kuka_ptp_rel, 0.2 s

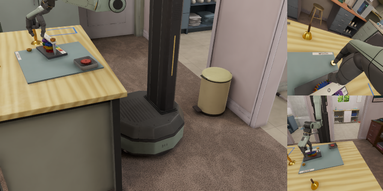R joints 11 12 96 -12 -73 27, 651 -132 872, 4 6 -100, 80 -60 -1, 23, tips 19 27 149, 20 85 150, 8 54 86, -13 48 79. Torso joints 705. Base. Camera 823 1520 1418, -40 -75 -52, -89 45 2

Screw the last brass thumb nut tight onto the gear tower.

PTP_REL {A1 0.24, A2 3.61, A3 -7.56, A4 -4.82, A5 1.89, A6 8.06}
SET_middle({middle_x 0.3, middle_y -0.2, middle_z 1.4})
